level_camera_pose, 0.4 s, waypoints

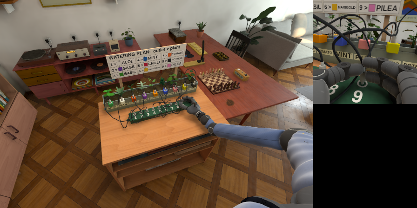R 217 838 843, -51 4 86, 86 -2 51, 0, tips 0 -14 159, 15 4 160, -15 11 161. Base. Camera 920, 0 73 69, 100 0 0
R554710461449504586586498551000t500500500i500500500m500500500 B500500500

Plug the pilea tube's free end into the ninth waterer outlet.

R554713461449508586586499551000t500512493i500491494m500490495
